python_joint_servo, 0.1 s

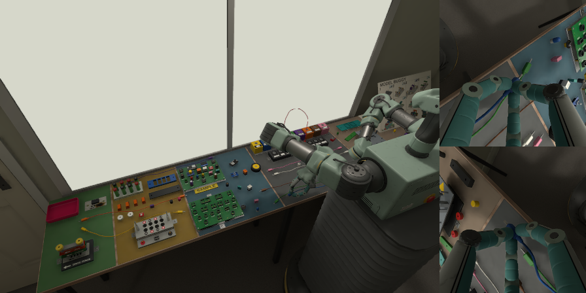R joints 87 16 -128 137 118 -121 72, 278 -222 59, 6 -58 -81, -8 80 -59, 5, tips 0 -8 142, 13 6 145, -9 3 143. L joints 87 20 -125 131 121 -119 69, 294 224 60, -3 58 -81, -5 81 58, 4, tips 0 7 142, 11 -4 144, -11 -4 144. Torso joints 427. Base. Camera -338 821 1099, 70 -25 -67, -35 -94 -2
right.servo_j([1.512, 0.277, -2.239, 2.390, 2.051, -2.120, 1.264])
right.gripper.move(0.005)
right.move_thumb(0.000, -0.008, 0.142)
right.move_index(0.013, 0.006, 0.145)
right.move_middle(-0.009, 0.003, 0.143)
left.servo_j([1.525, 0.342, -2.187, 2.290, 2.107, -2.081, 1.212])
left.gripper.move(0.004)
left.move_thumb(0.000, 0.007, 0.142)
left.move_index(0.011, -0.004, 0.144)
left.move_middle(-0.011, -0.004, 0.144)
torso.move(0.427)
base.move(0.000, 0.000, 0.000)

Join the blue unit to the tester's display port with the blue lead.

right.servo_j([1.523, 0.282, -2.230, 2.392, 2.058, -2.117, 1.258])
right.gripper.move(0.000)
right.move_thumb(0.000, -0.006, 0.141)
right.move_index(-0.003, 0.002, 0.137)
right.move_middle(0.005, 0.001, 0.135)
left.servo_j([1.535, 0.349, -2.181, 2.299, 2.109, -2.078, 1.213])
left.gripper.move(0.000)
left.move_thumb(0.000, 0.005, 0.141)
left.move_index(-0.006, 0.000, 0.135)
left.move_middle(0.006, -0.001, 0.135)
